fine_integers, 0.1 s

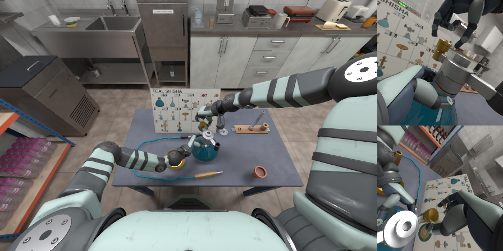R 504 -71 946, 1 0 -100, 50 87 0, 30, tips 12 10 104, 13 69 105, 5 36 62, -8 34 55. L 453 -97 847, 9 -97 -22, -100 -9 0, 50, tips 14 -11 104, 18 -71 106, 4 -76 105, -10 -85 102. Base. Head 0 55. Camera 128 0 1459, 57 0 -82, 0 -100 0
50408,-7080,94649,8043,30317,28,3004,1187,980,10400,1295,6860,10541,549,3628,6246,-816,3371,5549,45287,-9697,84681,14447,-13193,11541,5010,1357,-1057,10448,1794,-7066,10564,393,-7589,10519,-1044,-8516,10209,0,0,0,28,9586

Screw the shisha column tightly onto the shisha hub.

50945,-9148,97262,8720,30141,13,3043,1207,988,10403,1291,6853,10543,550,3629,6258,-814,3373,5499,45236,-9679,84608,14452,-13206,11554,3509,1145,-3760,9848,1781,-5421,10382,377,-6602,10402,-1087,-7992,10306,-7,-10,-5,33,9583
